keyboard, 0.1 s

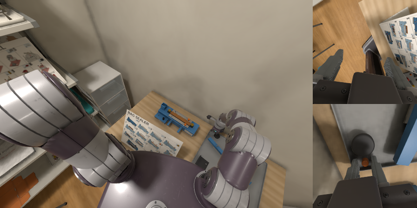R 457 882 376, 0 100 0, -64 0 -77, 29. L -349 515 242, -1 100 0, 96 0 27, 94. Base. Camera 906, 0 80 60, 100 0 0

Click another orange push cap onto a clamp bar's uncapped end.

-
